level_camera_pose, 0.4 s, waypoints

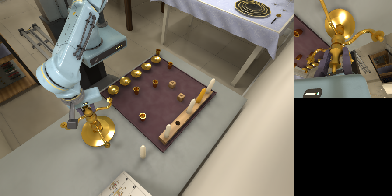R -221 499 288, 0 100 0, -91 0 -41, 30. Camera 684, 2 82 58, 100 -2 0
R445625322500600500409500459030

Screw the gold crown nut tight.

R445625325500600500409500541001
